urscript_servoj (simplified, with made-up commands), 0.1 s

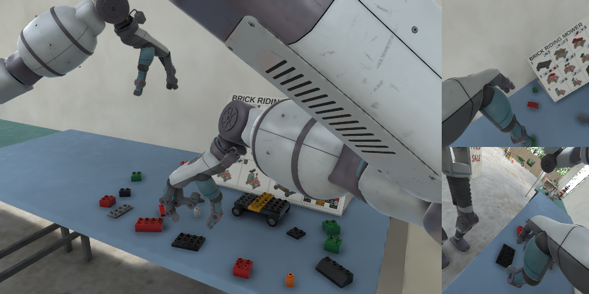R joints 44 47 -65 120 72 -62 -47, 390 -43 58, 1 0 -100, -24 97 0, 40, tips 22 16 146, 22 99 148, 8 55 93. L joints 39 43 -20 129 34 -97 39, 599 246 306, 0 0 -100, -100 0 0, 119, tips 21 14 152, 30 -130 154, 6 -130 154. Torso joints 535. Base. Camera -119 -468 447, 79 53 -31, 56 -83 -1
right: servoj([0.7763, 0.8127, -1.1291, 2.0921, 1.2528, -1.0777, -0.8153])
right: rq_move(169)
right: set_thumb([0.022, 0.016, 0.146])
right: set_index([0.022, 0.099, 0.148])
right: set_middle([0.008, 0.055, 0.093])
left: servoj([0.6877, 0.7568, -0.3576, 2.2528, 0.5939, -1.6869, 0.6873])
left: rq_move(0)
left: set_thumb([0.021, 0.014, 0.152])
left: set_index([0.030, -0.130, 0.154])
left: set_middle([0.006, -0.130, 0.154])
set_torso([0.535])
set_base([0.000, 0.000, 0.0000])

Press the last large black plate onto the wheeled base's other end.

right: servoj([0.7779, 0.8055, -1.1338, 2.0795, 1.2648, -1.0835, -0.8316])
right: set_thumb([0.022, 0.017, 0.146])
right: set_index([0.022, 0.099, 0.147])
left: servoj([0.6867, 0.7568, -0.3570, 2.2525, 0.5944, -1.6857, 0.6873])
left: set_thumb([0.021, 0.013, 0.152])
set_base([0.000, 0.000, 0.0002])
